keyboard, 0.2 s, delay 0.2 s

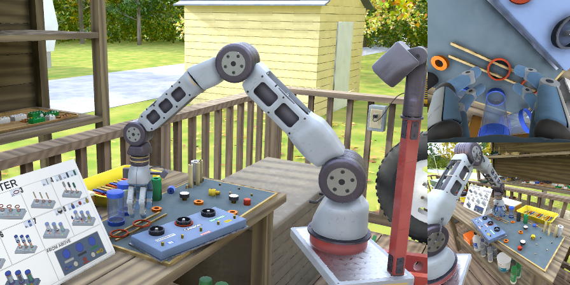R -224 602 1532, 0 100 0, -10 0 -100, 57, tips 18 -38 147, 18 35 147, -18 35 147, -18 -35 147. Base. Camera 670, 0 24 97, 100 -1 0

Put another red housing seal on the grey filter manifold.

> r1 q1 x8 thumb 0 2 0 middle 0 -1 0 ring 0 1 0
